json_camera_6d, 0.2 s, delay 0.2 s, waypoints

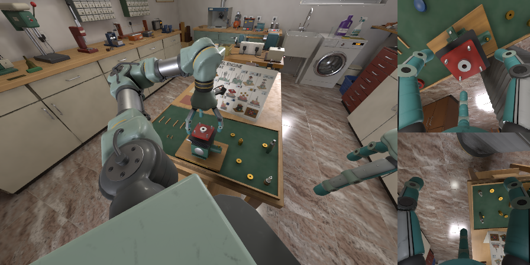R 309 103 245, 0 71 70, -52 -60 61, 142, tips 0 -82 147, 71 41 147, -71 41 147. L 18 -34 530, 1 72 69, 91 28 -30, 116, tips 0 67 148, 57 -33 148, -57 -33 149. Base. Head 59 45. Camera 538, 0 -71 -70
{"right": {"position": [0.309, 0.103, 0.245], "rotation": [-0.854, 0.365, -0.370, -0.520, -0.600, 0.607], "gripper": 0.142, "thumb": [0.000, -0.082, 0.147], "index": [0.071, 0.041, 0.147], "middle": [-0.071, 0.041, 0.147]}, "left": {"position": [0.018, -0.034, 0.530], "rotation": [0.413, -0.631, 0.657, 0.911, 0.280, -0.303], "gripper": 0.116, "thumb": [0.000, 0.067, 0.148], "index": [0.057, -0.033, 0.148], "middle": [-0.057, -0.033, 0.149]}, "base": [0.000, 0.000, 0.000], "head": [1.022, 0.779]}

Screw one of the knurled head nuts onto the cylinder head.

{"right": {"position": [0.308, 0.103, 0.245], "rotation": [-0.854, 0.366, -0.370, -0.520, -0.601, 0.606], "gripper": 0.142, "thumb": [0.000, -0.082, 0.147], "index": [0.071, 0.041, 0.147], "middle": [-0.071, 0.041, 0.147]}, "left": {"position": [0.018, -0.033, 0.530], "rotation": [0.405, -0.640, 0.653, 0.914, 0.278, -0.295], "gripper": 0.142, "thumb": [0.000, 0.081, 0.146], "index": [0.071, -0.041, 0.146], "middle": [-0.071, -0.041, 0.146]}, "base": [0.000, 0.000, -0.001], "head": [1.021, 0.779]}
